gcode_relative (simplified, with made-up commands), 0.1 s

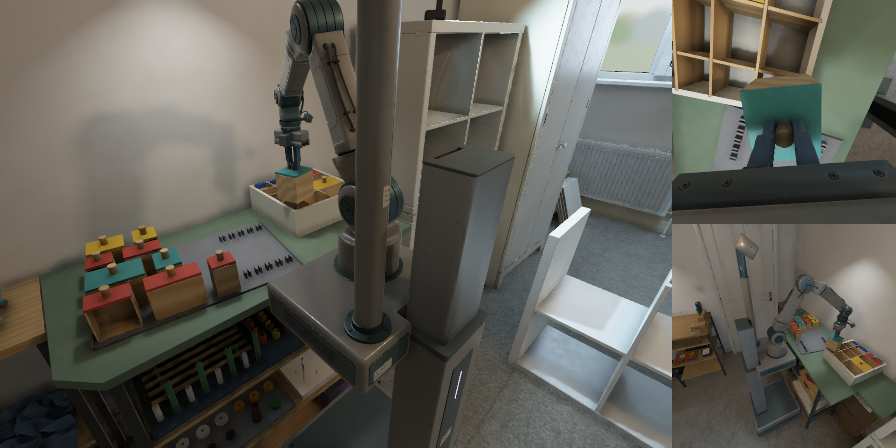R 525 -131 252, 0 0 -100, -97 -26 0, 19. Base. Camera -382 501 617, 65 -59 -48, -68 -74 -2

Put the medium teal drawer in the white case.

G91 G1 X1.9 Y-20.3 Z0.2 A-0.2 B0.0 C-5.0 S0.4
